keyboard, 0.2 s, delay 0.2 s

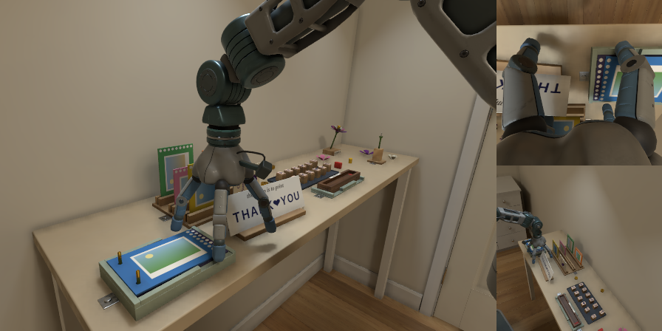R -39 263 480, 0 100 1, -100 0 -2, 160, tips 0 -94 157, 89 0 159, 0 88 159, -94 0 157. Base. Camera 1106, 1 29 96, 100 -4 0

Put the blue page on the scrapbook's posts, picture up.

> a11 r11 s14 i1 l1 index 1 0 -1
